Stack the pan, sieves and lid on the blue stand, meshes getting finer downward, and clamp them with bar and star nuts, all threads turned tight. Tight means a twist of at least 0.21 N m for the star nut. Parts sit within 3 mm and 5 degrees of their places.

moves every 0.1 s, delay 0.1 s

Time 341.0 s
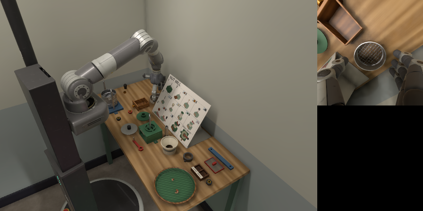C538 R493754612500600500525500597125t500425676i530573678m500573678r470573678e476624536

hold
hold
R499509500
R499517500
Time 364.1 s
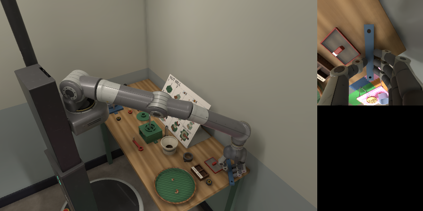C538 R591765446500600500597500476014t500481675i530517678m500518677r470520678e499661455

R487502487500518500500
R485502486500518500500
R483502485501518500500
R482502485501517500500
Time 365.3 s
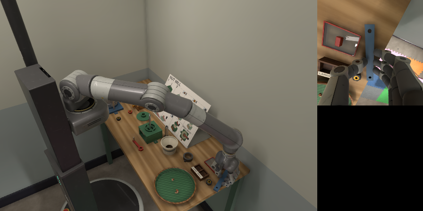C538 R580765436500600500577500436014t500481675i530517678m500518677r470520678e495644443

R493502494500505500500
R491502492500505500500
R491502493500505501500
R494502495
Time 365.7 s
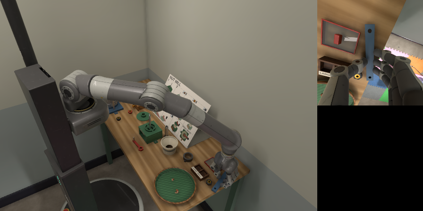C538 R577765433500600500572500431014t500481675i530517678m500518677r470519678e494641441

R498502498500501500500
hold
R499502500
hold
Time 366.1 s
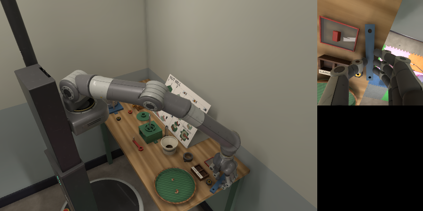C538 R576765432500600500571500430014t500481675i530517678m500518677r470519678e494641441

Rt500501500i500499500m500499500
R500501501r500499500
R500500501t500499500i500501500m500501500r500501500
Rt500498500i500502500m500503500r500503500
R500499501t500496500i500504500m500504500r500504500
R500493501500499500500t500495500i500505500m500505500r500505500
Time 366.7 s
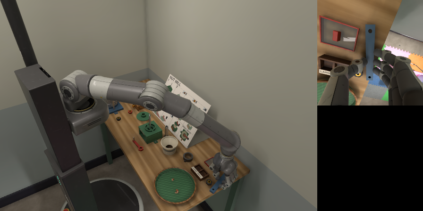C538 R576764432500600500571500430017t500480675i530519678m500520677r470521678e494640441

R501486501500498500500t500493500i500507500m500505500r500504500
R503482503500497500500r500503500
R505482505500497500500t500496501m500503501
R503490504t500497501r500501500
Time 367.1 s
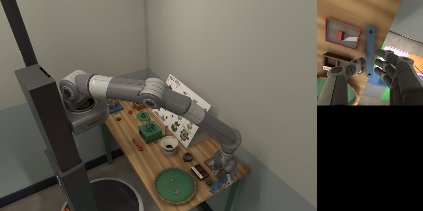C538 R577758433500600500573500432028t500473675i530525678m500525677r470525678e494636441

R501497502
hold
hold
Ri500501500m500501500r500501501
Rt500490503i500514503m500510503r500515504
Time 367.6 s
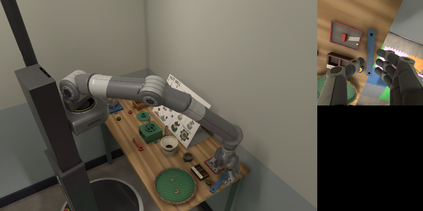C538 R577757434500600500574500433032t500472676i530526678m500526678r470526678e494635442

Rt500470507i500540506m500530506r500542504
Rt500450504i500573494m500546503r500574493
Rt500446497i500579479m500549497r500578479
Rt500462494i500557475m500537494r500556475
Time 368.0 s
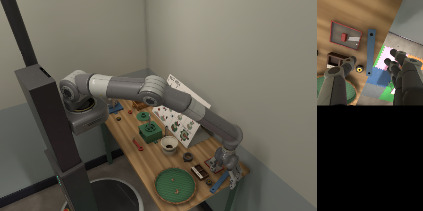C538 R577757434500600500574500433118t500429682i530595677m500570683r470596676e494636442

Rt500479494
Rt500490497i500511491r500511491
Rt500495498i500505496
Rt500502499i500504496m500496500
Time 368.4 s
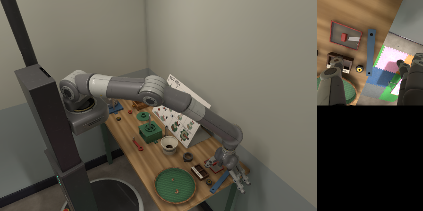C538 R577757434500600500574500433152t500408677i530622659m500590678r470624657e494636442

Rt500512499i500502498m500488500
Rt500510499m500488500
Rt500509499m500490499
Rt500508499m500490499
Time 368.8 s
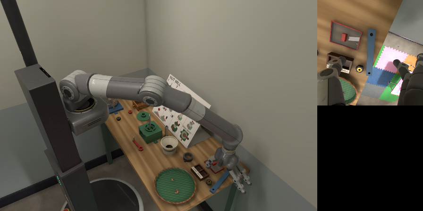C538 R577757434500600500574500433134t500419676i530624657m500577678r470625657e494636442

Rt500507500m500489500
Rt500507500m500488500
Rt500507500m500487500
Rt500507500m500488500
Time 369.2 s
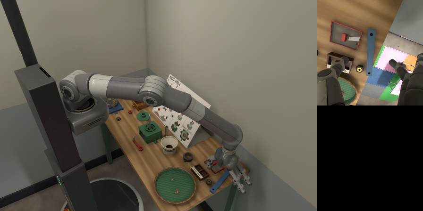C538 R577757434500600500574500433111t500428676i530624657m500562678r470625657e494636442

Rt500508499m500488500
Rt500508499m500488499
Rt500509500m500488495
Rt500509500m500489491
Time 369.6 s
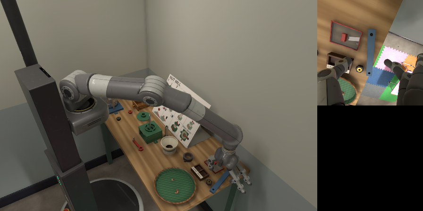C538 R577757434500600500574500433087t500436676i530624657m500547676r470625657e494636442

Rt500510500
Rt500510500
Rt500510499m500500499
Rt500512493
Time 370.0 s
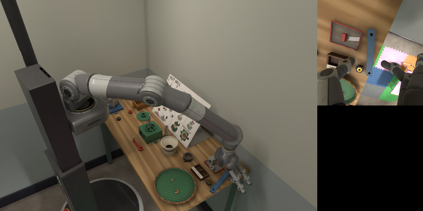C538 R577757434500600500574500433070t500447676i530624657m500540669r470625657e494636442

Rt500503498m500498500
Rt500503501i500497503m500494499r500497502
Rt500504495i500500499m500501500r500500499
Rt500504498i500499500m500499499r500500499
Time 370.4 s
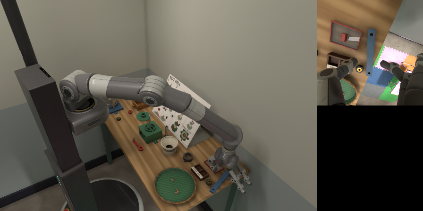C538 R577757434500600500574500433060t500454673i530624658m500537669r470622659e494636442

R500501500t500505498i500498502m500496499r500497503
R500502500t500502495i500504497m500498494r500502499
R500505500t500510488m500491492
R500507500t500510488m500492494r500502498
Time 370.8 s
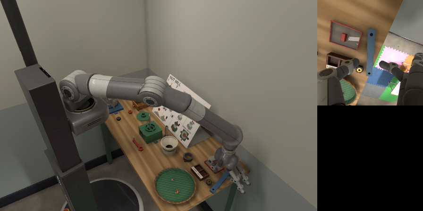C538 R578758434500600500574500433049t500461666i530622659m500533663r470624657e494636442

R499506500t500508492m500492497
R499504500t500504496
Rt500503499
R500500500t500503501
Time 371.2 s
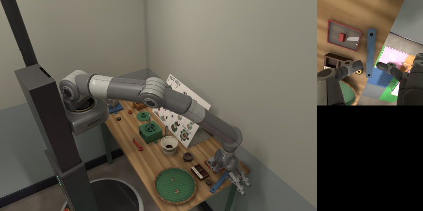C538 R577760434500600500574500433033t500470657i530623659m500526660r470624657e494638442

Rt500493505i500502498m500497499r500500501
Rt500502501m500500499
R500501500i500503497
R500507500m500501500
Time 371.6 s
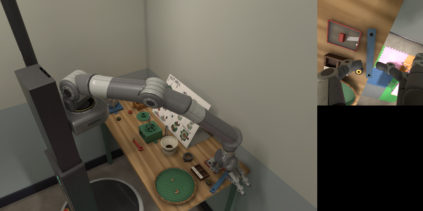C538 R577760434500600500574500433032t500470659i530622659m500525660r470624657e494638442

R499514500
R500519500500501500500
R500520499r500501499
R499516500e500514497
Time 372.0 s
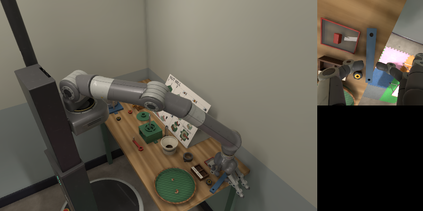C538 R577768434500600500573500432030t500472658i530622659m500525660r470624657e495644442

R500511500
R500506500
R500504500t500504500i500502498m500496501
R500502500t500505500
